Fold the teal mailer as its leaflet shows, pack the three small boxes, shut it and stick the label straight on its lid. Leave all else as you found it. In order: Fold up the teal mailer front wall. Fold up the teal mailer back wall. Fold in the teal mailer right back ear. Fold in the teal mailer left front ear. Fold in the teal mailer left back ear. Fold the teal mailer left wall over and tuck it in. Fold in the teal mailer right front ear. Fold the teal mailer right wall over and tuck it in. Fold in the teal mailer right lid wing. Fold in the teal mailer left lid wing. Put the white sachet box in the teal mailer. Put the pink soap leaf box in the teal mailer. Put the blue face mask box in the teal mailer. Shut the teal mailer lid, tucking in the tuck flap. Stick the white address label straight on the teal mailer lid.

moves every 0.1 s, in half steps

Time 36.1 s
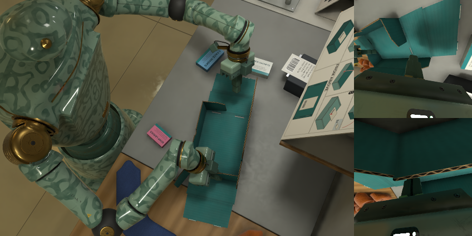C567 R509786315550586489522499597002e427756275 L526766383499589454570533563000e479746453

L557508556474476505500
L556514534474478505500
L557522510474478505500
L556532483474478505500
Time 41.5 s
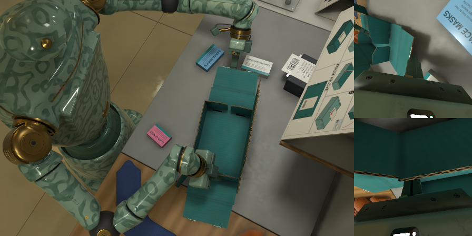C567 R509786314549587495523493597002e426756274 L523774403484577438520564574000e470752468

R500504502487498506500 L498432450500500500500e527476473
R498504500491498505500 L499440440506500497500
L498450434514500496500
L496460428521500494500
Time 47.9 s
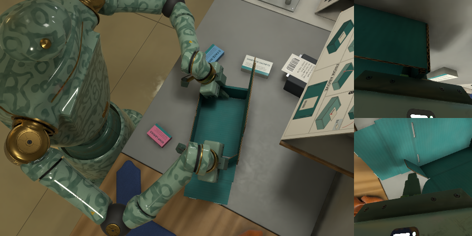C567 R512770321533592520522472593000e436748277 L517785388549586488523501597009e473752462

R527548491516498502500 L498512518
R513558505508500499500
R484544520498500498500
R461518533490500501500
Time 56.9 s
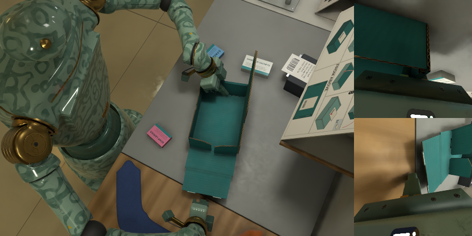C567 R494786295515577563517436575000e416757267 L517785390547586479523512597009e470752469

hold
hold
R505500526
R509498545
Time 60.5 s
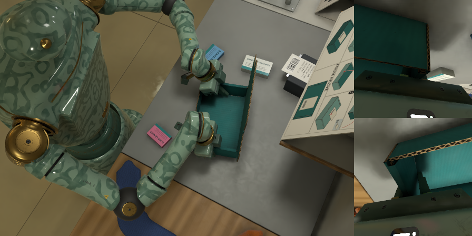C567 R504787338521598497522499598022e444748288 L517785389549586488523500597009e472752464

R499494490496502500490
R501494494498500500490
R502496496498500502491 L500510500
R502496500498500502493
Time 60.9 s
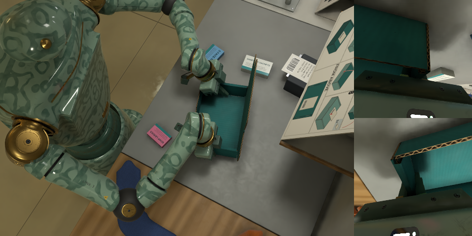C567 R504786337520598496522499597010e444747287 L517785389549586488523501597009e472752464

R500498502498502500494
R500498502498502500495
R500498504500500500495
R500498504500500500495
R500498504500500498506
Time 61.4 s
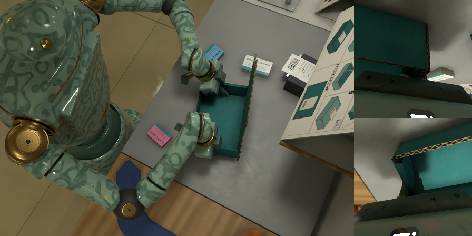C567 R504786336520598495522500597009e444747288 L517785390549586488523501597009e472752464

R502498504497500488500
R504498504495500476500
R504500504495500470506
R505502506492500469500
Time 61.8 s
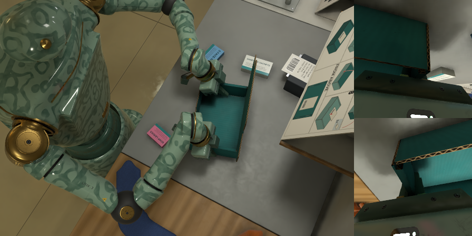C567 R505786336533594493523500597010e441749286 L517785389549586488524500597009e472752464

R503502506492500469500
R501506508493498471500
R501510508
R497514508497498492500
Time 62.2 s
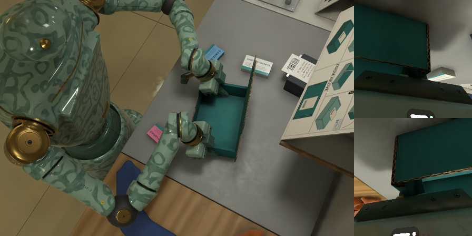C567 R506785336548587488524500597010e438752284 L517785389549587488524500597009e472752465

R497518508500498496500
R495520509
hold
R497520508
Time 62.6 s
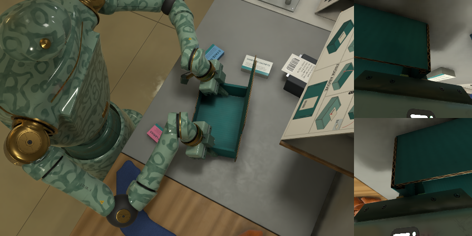C567 R506786336549587488524500597010e438753284 L517785389549586488524500597009e472752465

hold
hold
R499508508500498496516
R499494508500500496500 L502512500
R495466509
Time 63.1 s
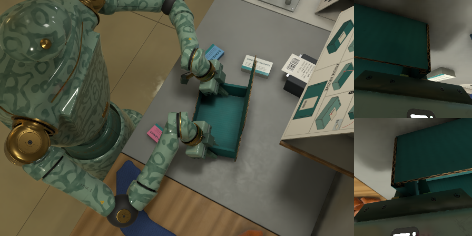C567 R506785336548587489524499597026e438753284 L517785389549586488524500597009e472752465

R491438505
R483416506
R480410502500500500500
R483420488505500506500
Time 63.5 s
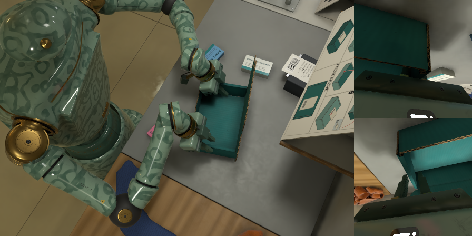C567 R503769337550586489523499597026e442746283 L517785389549586488524500597009e472752464

R488440469514500513475
R492464451520498518500
R495484440524496519500e465498456
R497494436529496521500e461506458
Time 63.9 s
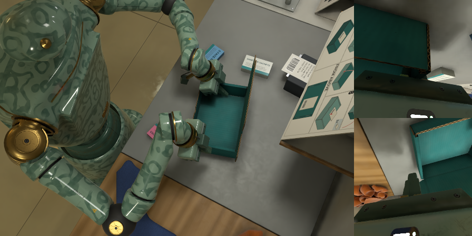C567 R500761328541591501522489597000e438741275 L517785389549586488523500597009e472752464

R501496437529498523500e468500463
R515494440525498523500e485490478
R534492446521496522500
R560488457517496522500
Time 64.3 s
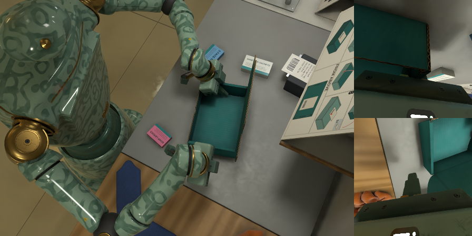C567 R503760315525595520523475594000e435739270 L517785389549586488523500597009e472752464

R581486469513494523500
R587484488508494519500
R580486509506496515500
R552492534503498510500
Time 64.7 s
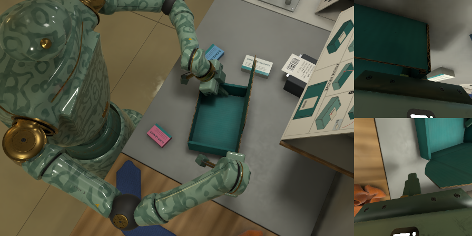C567 R518757312510595528523470593000e449729282 L517785389549586488523500597009e472752464

R524498548
R508500535
hold
hold
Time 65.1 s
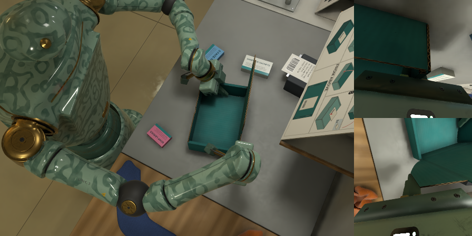C567 R523756319507595529523470593000e452727288 L517785389549586488523500597009e472752464

hold
hold
hold
R477502507498502496500
R453502513495502493500e469536459
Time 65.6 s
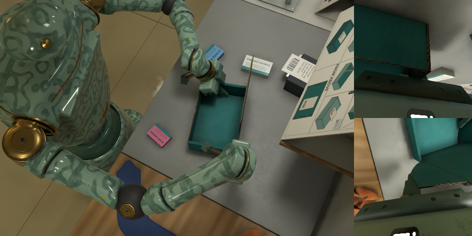C567 R520757320509596527523471593000e451728286 L517785389549586488523500597009e472752464

R443502515493502489500e463538456
R448502518492504487500
R453502530492504485500
R461502543490504483500
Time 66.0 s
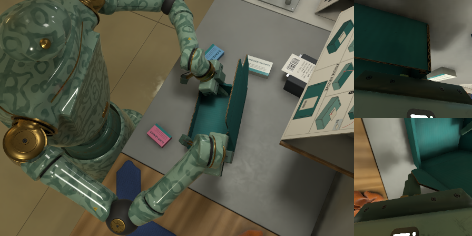C567 R509757325522595521523474594000e443735278 L517785389549586486525501597009e472752465

R476500557488504481500 L502514504
R490500568488504479500
R506500572487504477500e521516540
R520500568487504477500
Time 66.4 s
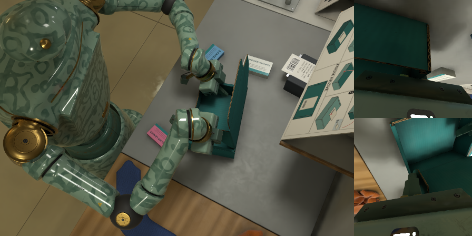C567 R508757338538592510523480595000e445738281 L517785389549586487524501597009e472752465

R535500558489504477500
R547500545490504479500
R551502526490502483500
R551500510492502487500
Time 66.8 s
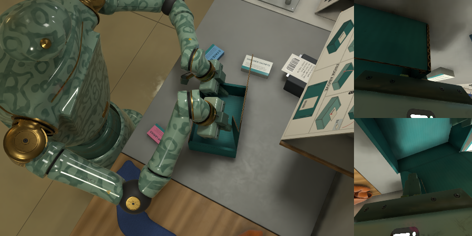C567 R516757346549587503523484596000e449739291 L517785390549586488523500597009e472752464

R540500499
R528500497
R516500496
hold
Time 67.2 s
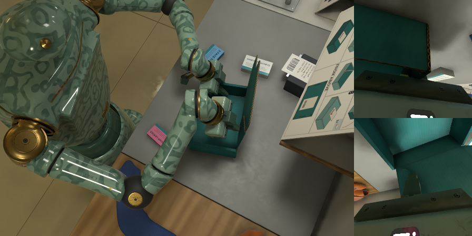C567 R522757346552586501524484596000e451739294 L517785390549586488523500597009e472752464

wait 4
R502502498
hold
hold
R502502500
hold
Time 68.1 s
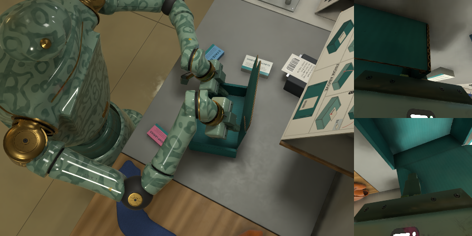C567 R522757345552586501524484596000e451739294 L517785390549586488523500597009e472752464

R498502502
R477500509
R451502514
R429502514502498502500
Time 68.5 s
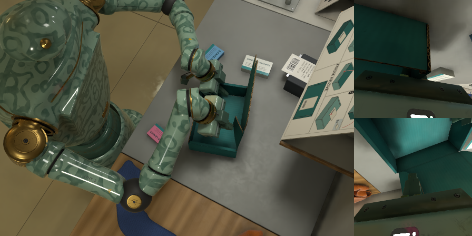C567 R515757347552585501524484596000e450740293 L517785390549586488523500597009e472752464

R416506508501498506534
R414522486491500513500
R420542465484500516500
R439560459482500516500e476512468
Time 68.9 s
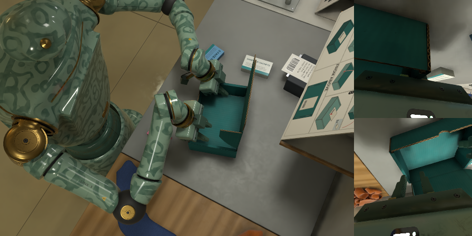C567 R499762343546589496524492597034e446740285 L517785390549586488523500597009e472752464

R459572462483500514500e474528481
R493582475489500509500e474546499
R522582483
R531574490
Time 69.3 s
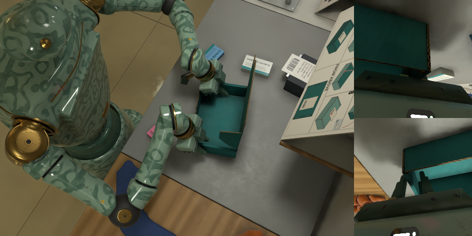C567 R499779338541591490524500597034e440749284 L517785390549586488523500597009e472752464

R528556495
R516532498500498498500
hold
hold
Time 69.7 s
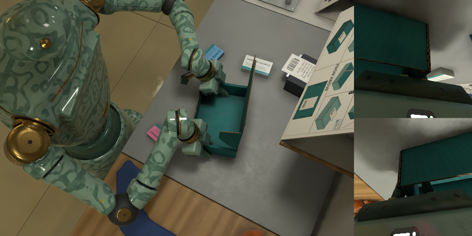C567 R501785338541591490524500597034e438753285 L517785390549586488523500597009e472752464

R500500500500500500466
hold
hold
hold
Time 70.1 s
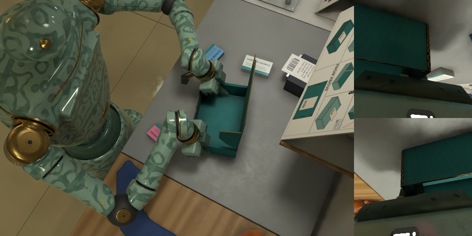C567 R501785337541590490523500597009e438753285 L517785390549586488523500597009e472752465

hold
R502504504
R502506504
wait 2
R500510504 L500504502500500496517
R500512504 L498492504500498496500
L495466507
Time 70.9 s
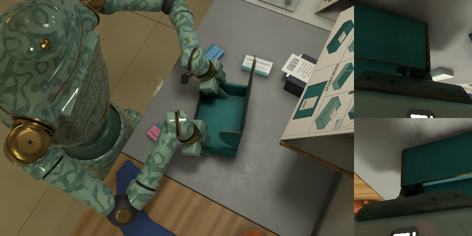C567 R501785337541591490523500597009e438753285 L517784390549586488522500597026e472752465

L489438505
L484414504
L485406506500500500500
L494418517497500508500
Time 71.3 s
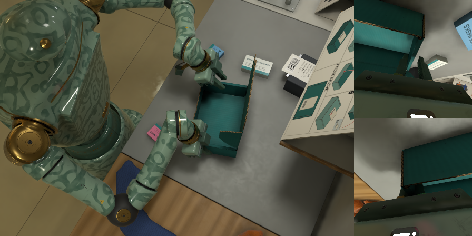C567 R501785337541591490523500597009e438753285 L514768392551585488522500598026e476744466

L505438530492502517474
L521464546489502523500
L530484555485502530500
L535494558486504532500
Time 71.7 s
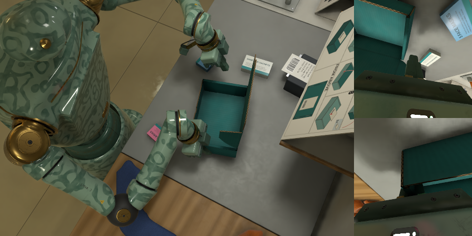C567 R501785337541590490524500597009e438753285 L517759400536591481523511597000e475737474

L539496556486504532500
L548496547488504532500
L558494534489504531500
L572490512495504529500
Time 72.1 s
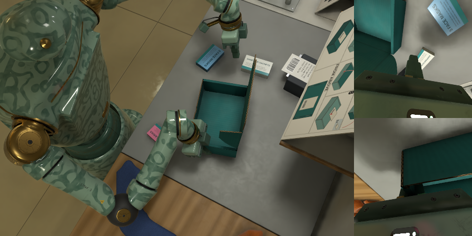C567 R501785337541590490524500597009e438753285 L527758410513595472522525594000e476734475

L583488490499506524500
L581488471502506522500
L565490456502506520500
L530494446
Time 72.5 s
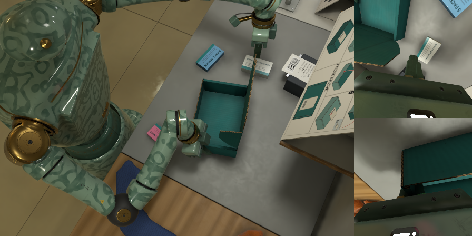C567 R501785337541590490524500597009e438753285 L544755405494595470521530593000e486724454

L498498446502500502500
L490500467
hold
L502502498
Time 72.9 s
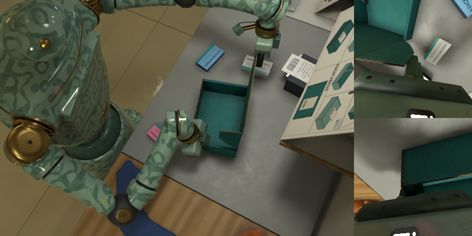C567 R501785337542590490524500597009e438753285 L543755398493596471521530593000e487723449

hold
hold
L479500506501498494500
L455500511501498490500e481534563
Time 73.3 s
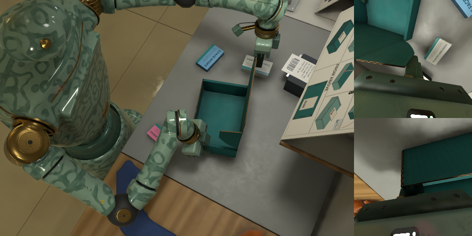C567 R501785337542590490524500597009e438753285 L541755398495596472521529593000e487724451

L445500514501496488500
L447500508500496486500
R500512500 L447500494500496482500
L447500480500496480500
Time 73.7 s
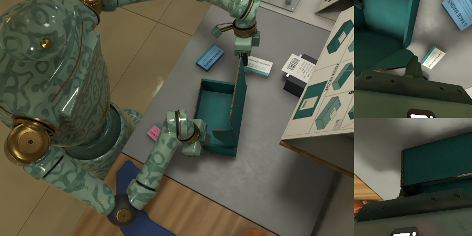C567 R501785338542590491522499597009e438753285 L530755400508596472521525594000e482731465

L455498459501496478500
L463500444501494476500
L476500432501494474500e505520469
L490500431501494472500
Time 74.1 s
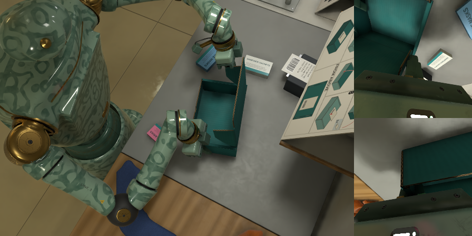C567 R501785338542590491523500597009e438753285 L522755389527593474521521595000e481734464

L506500433501496474500
L519500439501498478500
L533502454502498482500
L539502469500498486500
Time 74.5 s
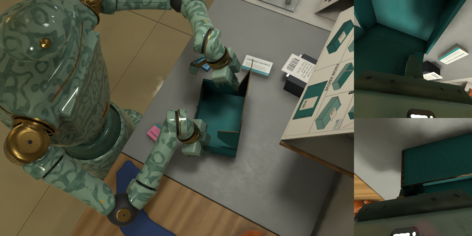C567 R501785338542590490524500597009e438753285 L525755377543587476522516596000e483736454

L536502484
L527502493
L516500496
L506500499500500498500
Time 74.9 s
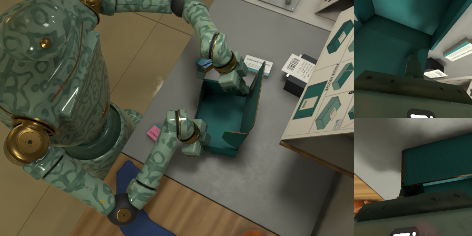C567 R501785338542590490524500597009e438753285 L531755374545586476522516596000e483737450

hold
hold
hold
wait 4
R500510500 L478500502
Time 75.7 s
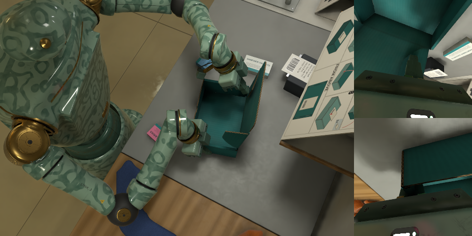C567 R501785338542590490524500597009e438753285 L531755375546585476522516596000e483737450

R500506500 L451500508
L430500518500500504500
L421500529501502506540
L423500549503504506540
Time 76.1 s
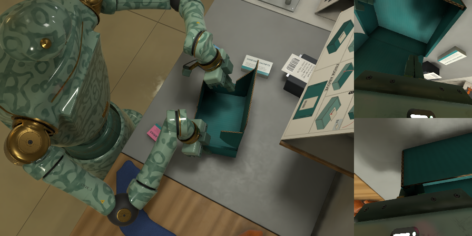C567 R501785338542590490524500597009e438753285 L518755378545586476522516596015e482737457

R498506502 L429500564504506504540e480494569
R492506503500508500500 L440504575506508503540e474496573
R481506506500516500500 L455508580508508503527e468496576
R471506509500526500500 L494520575510510503500
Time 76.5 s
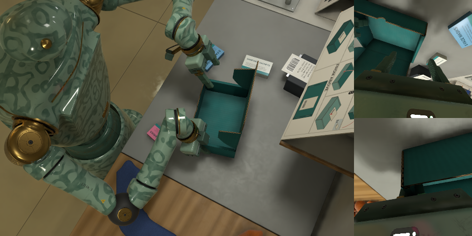C567 R500785338541590488529499596009e438753286 L505756393542588477527512596082e477736472

R465506512498530500500 L536528566510510503500
R465506514498532500500 L567534555508508503500
R465506514498534500500 L580532545508506501500
R466504516500536500500e522480516 L583532539508506501500
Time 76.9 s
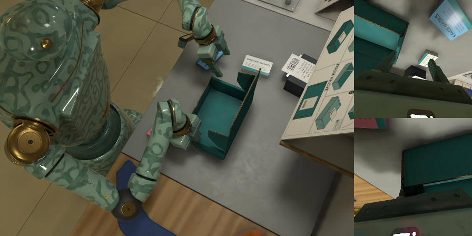C567 R493786341537591479550500587010e440753289 L517763405539590480533506594082e472739479

R466504518500534500500e532462512 L581530537508508501500
R472504517498530500500e536452512 L572528534506506499500
R474502521500526502500e549410508 L564524531504506500500
R474502523500522502500e566342515 L557522526504504500500
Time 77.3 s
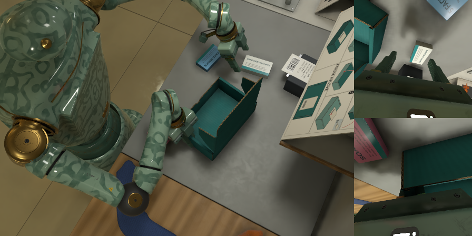C567 R486786346531591472567499574010e448741291 L533769412537591482538503593082e472741477

R478500521500520502500e567288541 L555518524506504499500
R490496499500518500516e543294558 L545516521
R503490488e515374541 L523508511502502498500
R503478494 L506500501
